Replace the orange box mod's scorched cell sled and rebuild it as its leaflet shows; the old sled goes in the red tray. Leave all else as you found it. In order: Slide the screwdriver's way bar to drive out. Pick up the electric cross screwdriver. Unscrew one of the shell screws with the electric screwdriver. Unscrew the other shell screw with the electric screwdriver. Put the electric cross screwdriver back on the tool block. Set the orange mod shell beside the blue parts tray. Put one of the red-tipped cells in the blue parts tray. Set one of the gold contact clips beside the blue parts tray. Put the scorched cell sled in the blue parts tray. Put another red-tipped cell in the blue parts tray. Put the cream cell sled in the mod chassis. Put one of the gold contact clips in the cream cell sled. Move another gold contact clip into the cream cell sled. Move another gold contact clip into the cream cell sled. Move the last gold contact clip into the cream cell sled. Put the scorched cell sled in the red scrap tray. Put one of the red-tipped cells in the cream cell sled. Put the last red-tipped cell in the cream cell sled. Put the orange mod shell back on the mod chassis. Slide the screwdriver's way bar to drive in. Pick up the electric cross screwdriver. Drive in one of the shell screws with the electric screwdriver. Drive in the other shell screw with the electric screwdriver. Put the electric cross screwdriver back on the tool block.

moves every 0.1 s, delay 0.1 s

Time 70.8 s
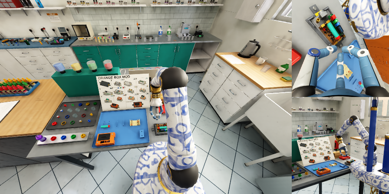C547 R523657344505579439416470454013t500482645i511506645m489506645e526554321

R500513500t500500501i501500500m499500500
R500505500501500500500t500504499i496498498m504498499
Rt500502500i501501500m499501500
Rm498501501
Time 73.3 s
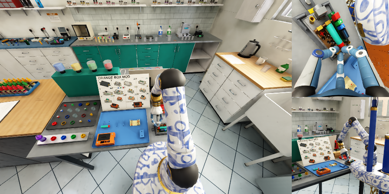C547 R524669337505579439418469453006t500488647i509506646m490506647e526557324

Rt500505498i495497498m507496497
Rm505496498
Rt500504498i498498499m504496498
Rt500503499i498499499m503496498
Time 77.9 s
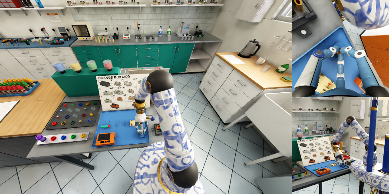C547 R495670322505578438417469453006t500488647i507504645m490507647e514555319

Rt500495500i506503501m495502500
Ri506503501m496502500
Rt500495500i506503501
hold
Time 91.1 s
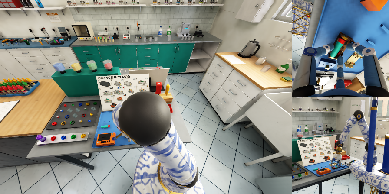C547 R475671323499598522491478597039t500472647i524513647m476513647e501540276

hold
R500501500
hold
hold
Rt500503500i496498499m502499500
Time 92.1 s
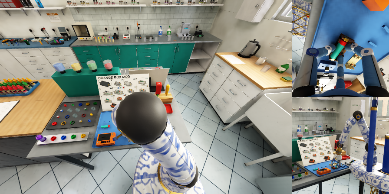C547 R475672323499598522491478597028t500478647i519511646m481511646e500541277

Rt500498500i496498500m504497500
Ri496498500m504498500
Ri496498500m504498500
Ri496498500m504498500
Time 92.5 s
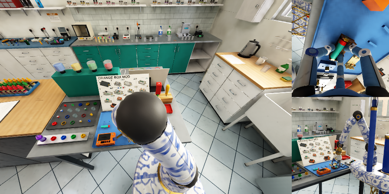C547 R475672323499598522491478597023t500476647i515508646m486508647e500541277

Ri496498500m504497500
Ri496497500m505497500
Ri496497500m505497500
Ri495497500m505497500
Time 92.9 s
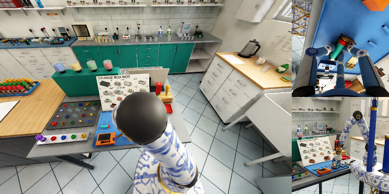C547 R475672323498598522491478597018t500475647i511507647m489507647e500541276

Ri495497500m506496499
Ri494496499
Rt500503499i496497497m504496497
Rt500508497i492494494m509494494
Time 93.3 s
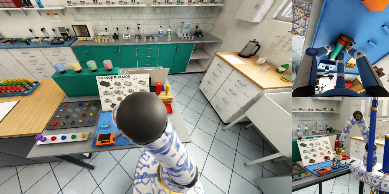C547 R475672323498598522491478597013t500475647i508506648m493505648e500540276

Rt500512495i488492490m514491490
Rt500513495i487491491m514491490
hold
Ri488492492
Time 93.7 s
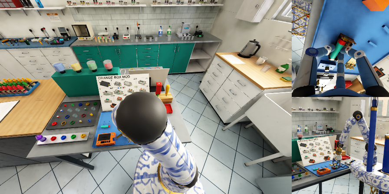C547 R475672323499598522491478597009t500476646i506504646m495504646e500541277

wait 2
R500495500
R500490500
R501488499
R500487500
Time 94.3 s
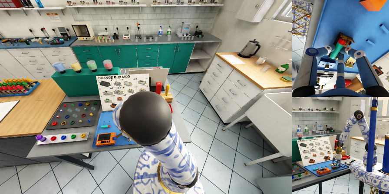C547 R475670323498598522491478597009t500476646i506504646m495504646e502540276

R499480501
R495474503499500500500
R481479510497500500500
R465488519496500499500e480509508
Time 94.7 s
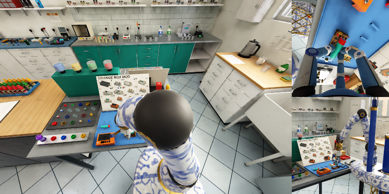C547 R473661324498598520491479597009t500476646i506504646m495504646e509536273

R453495525495500499500e466516514
R448499526494499500500e462522521
R447502527493499500500
R447502528493500500500
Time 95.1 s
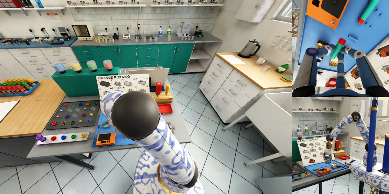C547 R450659335500599510490490599009t500476646i506504646m495504646e493546282

R447502528494500501500
R449504527494499501500
R459514521495499501500
R471524516497500501500
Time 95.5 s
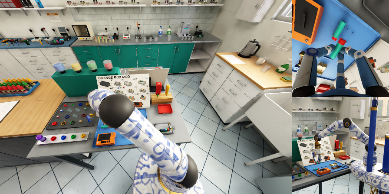C547 R430660345501600502490498599009t500476646i506504646m495504646e482557291

R485524508
R496520503
R500511500
hold
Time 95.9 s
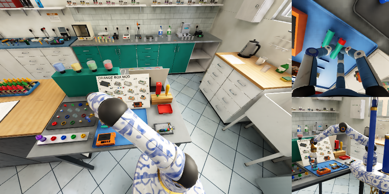C547 R425670348500600500490500599009t500476646i506504646m495504646e475568298

hold
hold
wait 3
R500501500
R500503501
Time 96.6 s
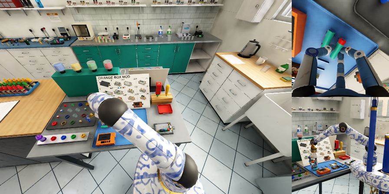C547 R425670348500600500490500599009t500476646i506504646m495504646e475568298

R501505501
R501505501499500499500
R500504501
R500504501500501500500
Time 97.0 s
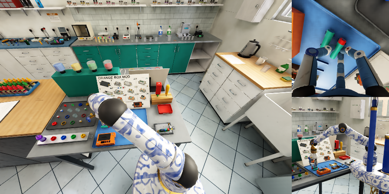C547 R425673349501600499490501599009t500476646i506504646m495504646e474570299

R501505501
R501505500
R500500500
hold
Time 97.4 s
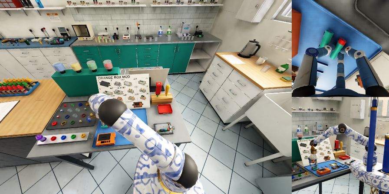C547 R425674349500600500491500600009t500476646i506504646m495504646e474571299

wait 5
Rt500511496i490494493m510493493
Rt500507498i500499497m500499497
Rt500504500i509505500m490504500
Rt500503500i512506501m487506501
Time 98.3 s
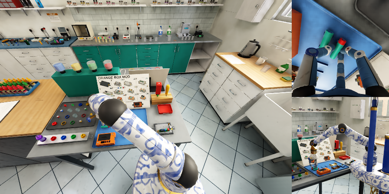C547 R425674349500600500491500600011t500476647i507505645m494505645e474570299

Ri512505502m487505502
Rt500503500i509504502m490504501
R501494500500498500500i503501500m496502500
R502485500500496500500t500503499m500500499
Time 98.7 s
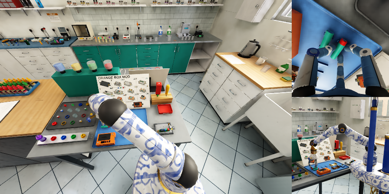C547 R425674349500600500491501600027t500478647i518511647m481511647e474570299

R508478501500490500500i499499500m502499500
R514475500500480500500t500500499
R522478499500472500500t500499500
R529482500500468500500
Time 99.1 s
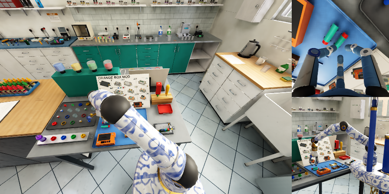C547 R429664349500600500468500595026t500480646i519510647m481510647e481562298

R534489500500466500500
R538496500500465499500
R539500500500465499500t500499500
R540501500500465500500
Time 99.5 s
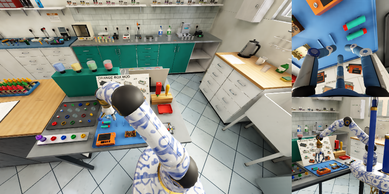C547 R445661349500600500425500566026t500480646i519510647m482510647e493552300

R541500500500465500500
R540500500500466499500
R538502500500467499500
R535504500500470499500
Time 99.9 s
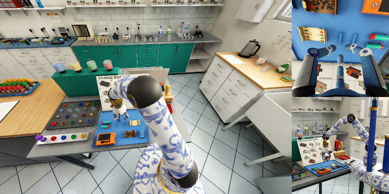C547 R460661348500600500404500526026t500479646i519510647m482510647e502547301

R526509500500478500500
R514514500500487500500
R506512500500494499500
R502506499
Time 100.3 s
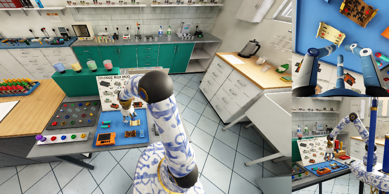C547 R472666348500600500400500491026t500479646i518510647m482510647e509546303

hold
hold
hold
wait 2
R499505500t500503500i497499500m503498500
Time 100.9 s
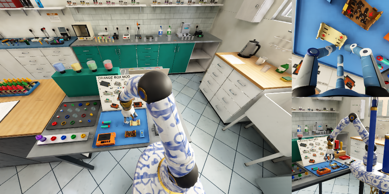C547 R472666348500600500400500491026t500479646i518510647m482510647e508546303

R498510499500499500500t500502500i497498499m503498499
R498511499t500505498i492496497m508496497
R500511499t500500501i499500500m501500500
R500509499t500503499i496498498m504498498
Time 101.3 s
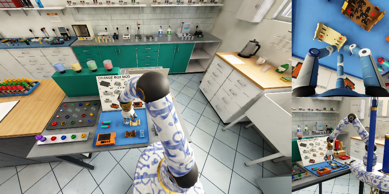C547 R471670348500600500400500490019t500481646i515509646m485508646e507548305

R500506500t500500501i502501501m498501501
R500503500t500502499i498499499m502499499
Rt500505498i493496497m507496497
Rt500500501i502501501m498501501
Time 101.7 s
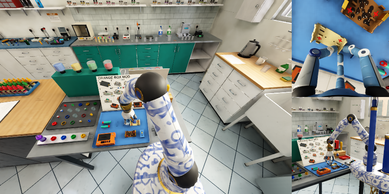C547 R471673348500600500400500490015t500483646i513508645m487507645e506549306

hold
Rt500499502i503502503m497502503
Rt500504500i498499501m502499501
Rt500506500
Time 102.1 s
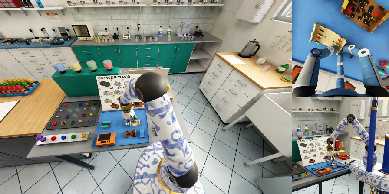C547 R471673348500600500400500490016t500484647i514508646m486508646e506549306

Rt500506500i496497500m504497500
Rt500505500i496498500m504498500
Rt500501500i496498500m504498500
Ri495497500m499500500
